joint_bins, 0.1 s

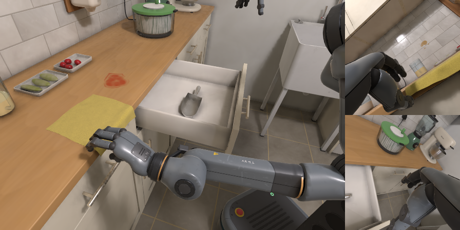R joints 84 45 -54 101 -119 95 -112, 530 17 393, 0 0 -100, 100 0 0, 96, tips 17 -13 122, 29 106 124, 6 107 125, -18 107 121. L joints -36 0 40 109 6 12 18, 253 667 171, 62 59 -52, -37 -37 -85, 45, tips 17 -16 123, 26 -77 125, 6 -77 125, -15 -77 121. Torso joints 671. Camera -120 679 570, 68 -36 -64, -44 -90 3

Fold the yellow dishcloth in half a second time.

128 128 128 128 128 128 128 255 128 128 128 128 128 128 128 128 128 128 128 128 131 129 128 121 129 134 126 119 128 128 128 128 128 128 128 128 128 128 128 128 128
